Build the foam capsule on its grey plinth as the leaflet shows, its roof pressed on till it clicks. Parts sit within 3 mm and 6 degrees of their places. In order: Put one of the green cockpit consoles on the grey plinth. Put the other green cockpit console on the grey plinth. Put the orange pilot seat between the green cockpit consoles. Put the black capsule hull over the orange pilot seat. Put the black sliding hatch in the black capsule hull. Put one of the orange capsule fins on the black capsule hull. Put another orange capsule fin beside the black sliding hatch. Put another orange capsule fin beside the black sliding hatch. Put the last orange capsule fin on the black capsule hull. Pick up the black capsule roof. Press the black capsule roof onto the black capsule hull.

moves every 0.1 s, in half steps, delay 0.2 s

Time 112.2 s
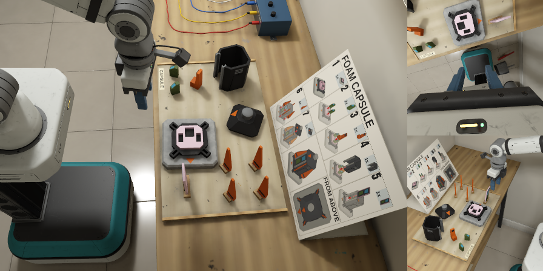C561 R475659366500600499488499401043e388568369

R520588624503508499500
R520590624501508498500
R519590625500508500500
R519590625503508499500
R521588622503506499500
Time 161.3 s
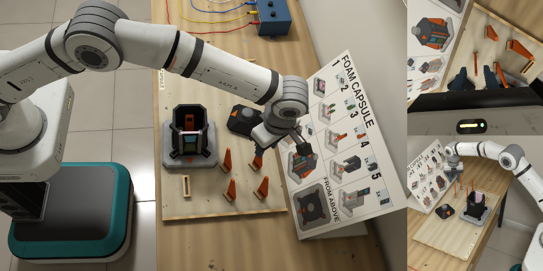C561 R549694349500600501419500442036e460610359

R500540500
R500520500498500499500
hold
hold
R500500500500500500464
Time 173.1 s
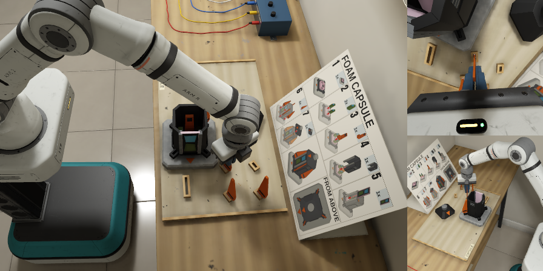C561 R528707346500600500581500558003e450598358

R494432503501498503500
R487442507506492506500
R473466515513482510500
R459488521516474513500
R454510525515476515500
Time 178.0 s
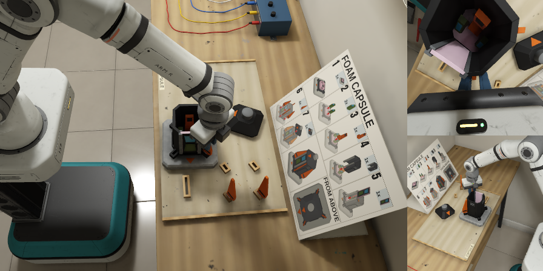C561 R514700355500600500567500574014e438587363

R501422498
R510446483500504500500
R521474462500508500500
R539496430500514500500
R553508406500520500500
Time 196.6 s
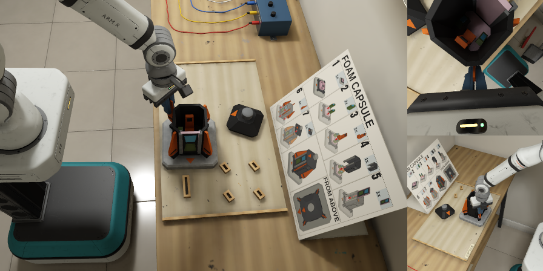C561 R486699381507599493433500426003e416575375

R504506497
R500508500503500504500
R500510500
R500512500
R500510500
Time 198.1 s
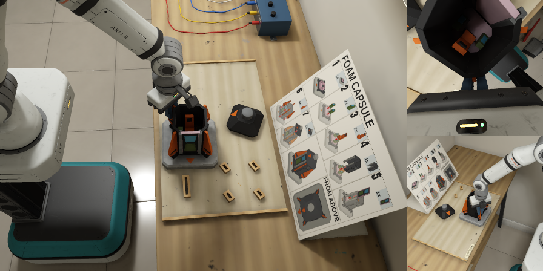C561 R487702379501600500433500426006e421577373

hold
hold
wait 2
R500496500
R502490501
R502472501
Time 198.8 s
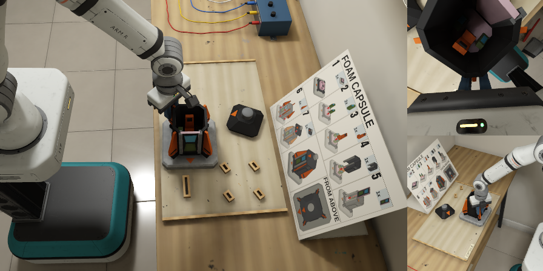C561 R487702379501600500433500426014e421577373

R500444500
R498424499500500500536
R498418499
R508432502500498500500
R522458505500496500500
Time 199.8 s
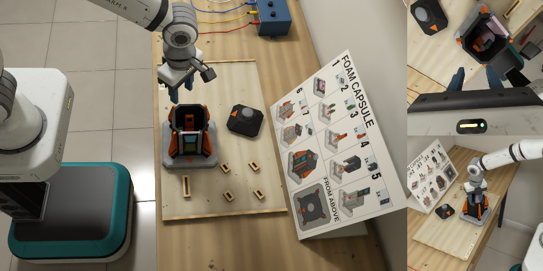C561 R497680381501600500438500421050e417575373

R626524520501476498500
R621546522500476500500
R608570519500478500500
R582580514501482498500
R548580508501490498500
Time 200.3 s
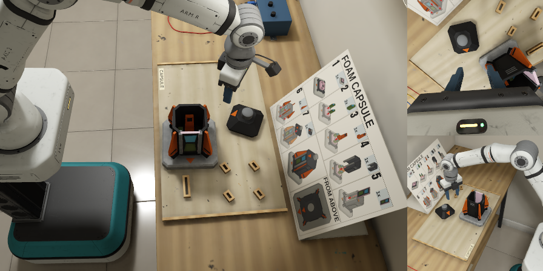C561 R531685386499600500458500409050e445593376

R521564503501496498500
R506540501
R500518500
hold
hold
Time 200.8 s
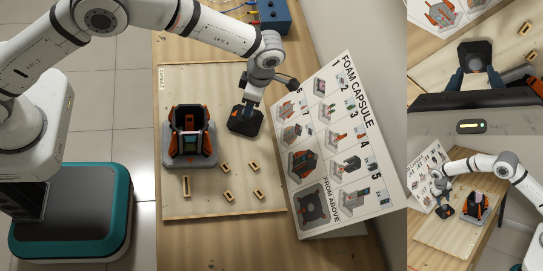C561 R543702388499600500466500406050e459607378

hold
R500506500
R500516500
R498534499
R498546499
R498538499
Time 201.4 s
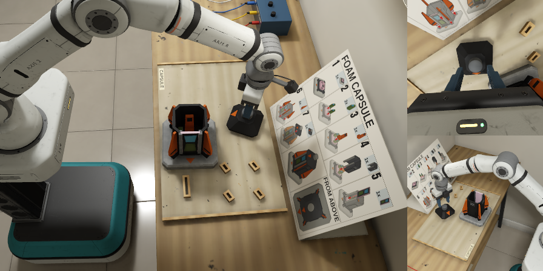C561 R543705388500600500466500406050e459608378

R500522500
R497510501
hold
hold
hold
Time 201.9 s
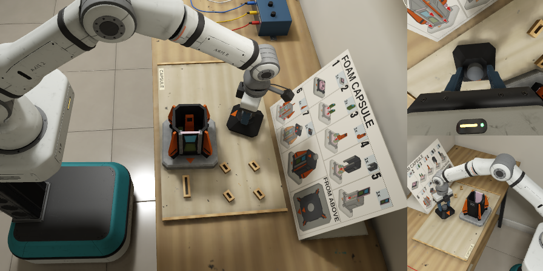C561 R543713388500600500466500406050e461611378

hold
R500498500500500500497
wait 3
R500500500500500500497
hold
R500500500500500500497
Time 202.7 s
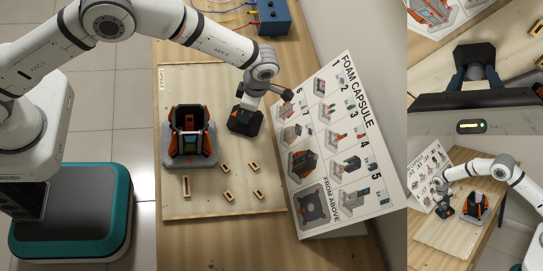C561 R543713388500600500466500406047e461611378

hold
R500500500500500500497
hold
R498500499500500500497
hold
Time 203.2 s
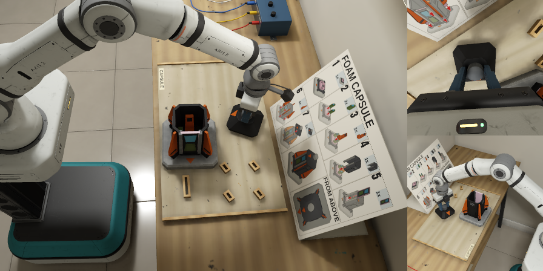C561 R543713388500600500466500406038e462611378

R500498500500500500497
hold
R500500500500500500497
hold
R500498500500500500497
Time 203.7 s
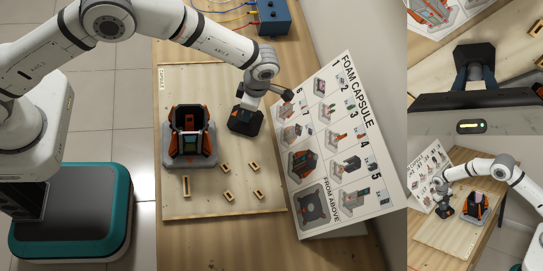C561 R543713388500600500466500406033e461611378

R500492500
R500480500500500500497
R498454499
R497428498500496500497
R488408493500484500500
R475402488500468500497
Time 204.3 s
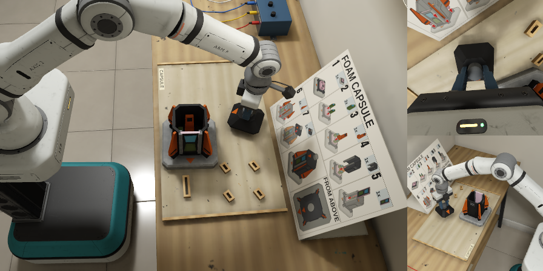C561 R543709388499600500466500406031e460609378

R459400479500446500500
R445400472500426500497
R436400467500416500500
R433404467499414502497
R433422467499414502500
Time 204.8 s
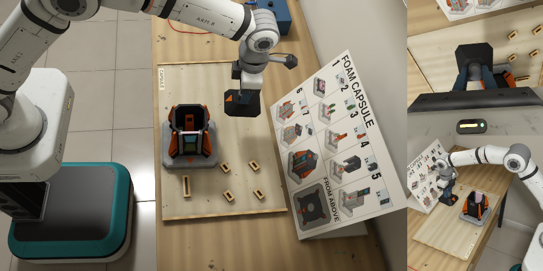C561 R534683384500600500505500400029e447594375

R435444468499414502500
R434468466499412502497
R433488467500412500500
R435498468500414500500
R438500468499416502497
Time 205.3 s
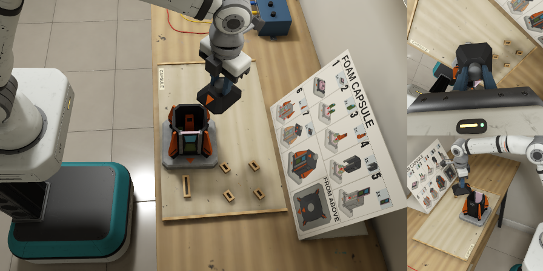C561 R516664375500600499577499436028e427580371

R448504474499430502500
R461514480500448500500
R476532489500470500497
R491546495499488502500
R500540500
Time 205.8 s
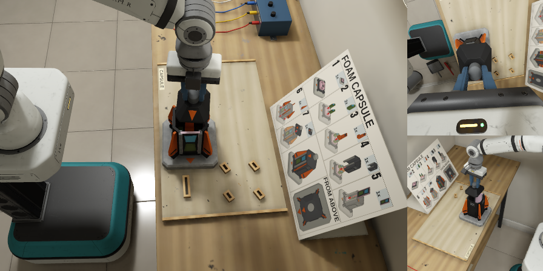C561 R501666368501600500600499499027e414574369

R500526500500500500500
R498512499
R500502500500500500497
hold
R500500500500500500507
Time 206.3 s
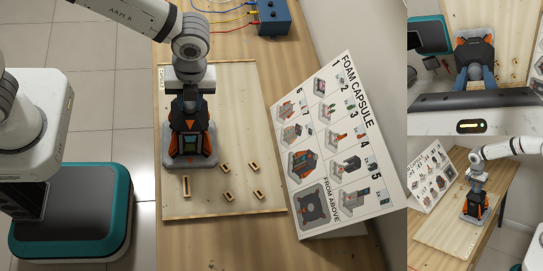C561 R500674367500600499600500505031e416575369

hold
R500498500
R500498500500500500507
hold
R500500500
hold
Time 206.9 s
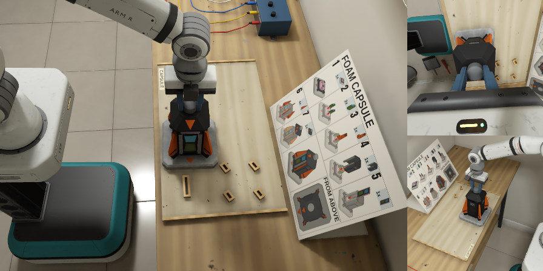C561 R500674367500600499600500505033e416575369

R500504500
R500508500501498498500
R502510501
R500510500
R500510500
R500508500
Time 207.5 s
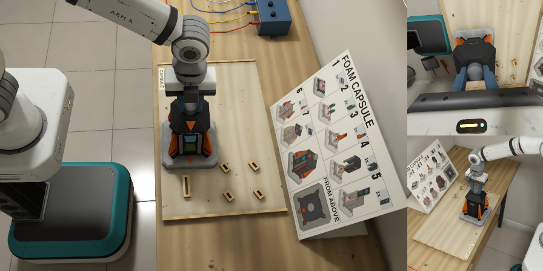C561 R500676367501600500600499506033e417575369

R500506500
hold
hold
R500504500
R500510500
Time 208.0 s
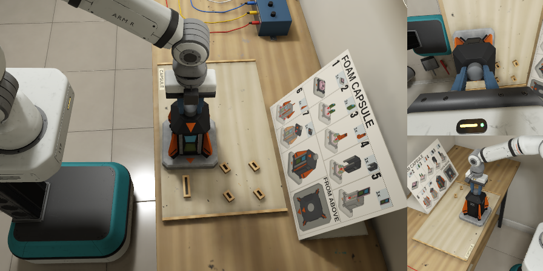C561 R500678367501600500600499506033e418576368

R500514500
R498518499
R498522499499500502507
R500522500
R500522500
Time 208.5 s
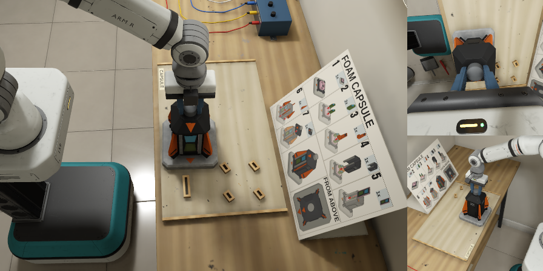C561 R500678367501600500600499505033e418576368

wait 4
R500510500
R500502500500500500523
R500500500
hold
hold
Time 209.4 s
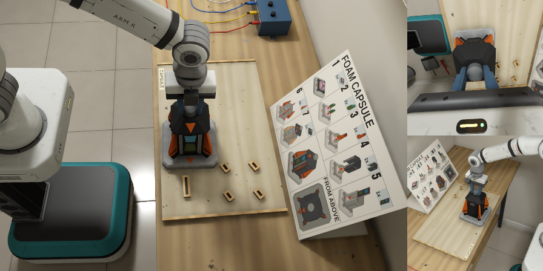C561 R500678367501600500600499506033e418576368

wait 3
R500506500
R500504500
R500482500
R500452500
R500424500
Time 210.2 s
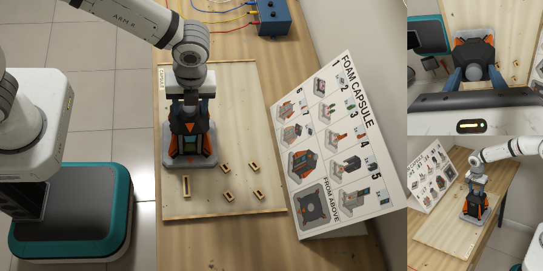C561 R500678367501600500600499505056e418576369

R498412499
R500418500
R500432500
R500456500
R500478500
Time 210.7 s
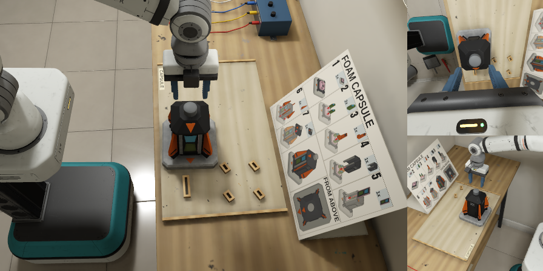C561 R500660367501600500600499506056e411573369

R502492501
hold
R500500500
hold
hold
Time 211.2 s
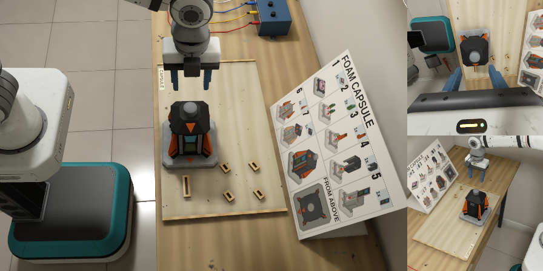C561 R500653367501600500600499506056e410573369

hold
hold
hold
hold
hold
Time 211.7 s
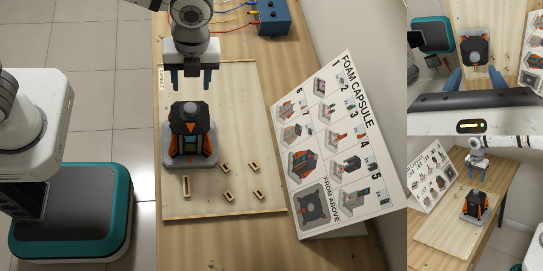C561 R500653367501600500600499506056e410573369

hold
hold
hold
hold
hold
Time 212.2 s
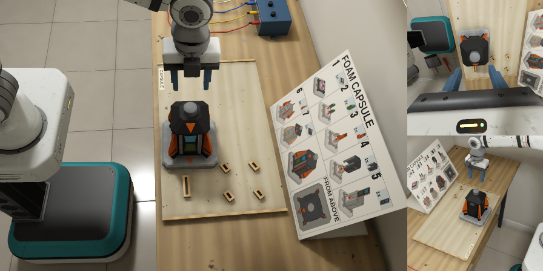C561 R500653367501600500600499506056e410573369

done
